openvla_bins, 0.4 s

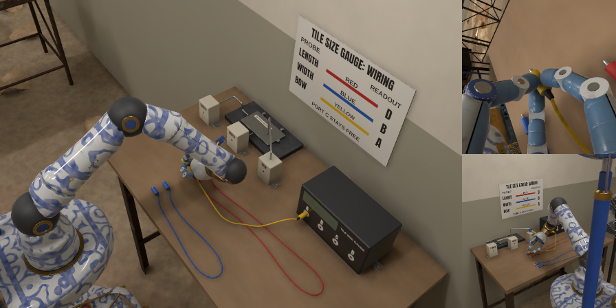R -137 26 1467, -57 -8 82, 36 87 34, 7, tips 0 -9 144, 12 4 146, -13 4 146. Base. Camera 1166, 1 -68 -73

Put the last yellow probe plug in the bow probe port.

149 133 113 128 167 170 0 128 128 128 128 128 128 128 128 128 128 128 128
